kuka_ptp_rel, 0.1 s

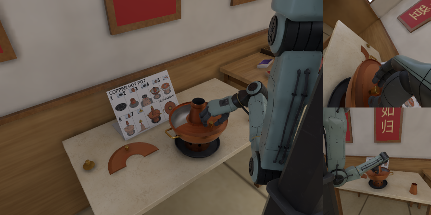R joints 29 -14 123 51 -96 -94, 420 7 211, 36 8 -93, 30 93 19, 33, tips 19 30 148, 30 82 150, 9 83 150, -13 48 80. Torso joints 740. Base. Camera -330 457 911, 79 -22 -57, -31 -95 -6

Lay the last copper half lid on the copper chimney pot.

PTP_REL {A1 -0.45, A2 0.34, A3 1.65, A4 0.08, A5 -0.93, A6 1.82}
GRIP(35.9)
